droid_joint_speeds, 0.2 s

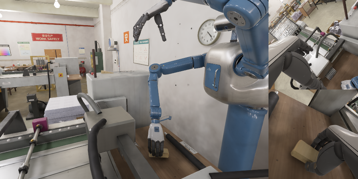R joints 79 13 -125 92 71 -17 6, 576 134 1019, 0 -1 -100, 10 99 -1, 54, tips 21 29 176, 29 104 178, 6 104 178, -18 104 173, -39 102 155. L joints 125 38 -81 104 90 -98 66, 652 123 1787, 0 0 -100, -100 0 0, 136, tips 21 16 175, 30 -148 177, 6 -149 178, -18 -150 173, -40 -147 146. Torso joints 738. Camera 785 1017 1725, -4 -96 -27, -100 4 -1

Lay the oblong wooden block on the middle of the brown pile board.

[-0.09, 0.04, 0.09, -0.03, 0.02, -0.06, -0.12, 0.71, 0.000, 0.000, 0.000, 0.000, 0.000, 0.000, 0.000, 0.000, 0.000, 0.000, 0.000, 0.000, 0.000, 0.000, 0.000, 0.00, -0.01, 0.00, -0.01, 0.00, 0.00, 0.00, 0.00, 0.000, 0.000, 0.000, 0.000, 0.000, 0.000, 0.000, 0.000, 0.000, 0.000, 0.000, 0.000, 0.000, 0.000, 0.000, -0.004]
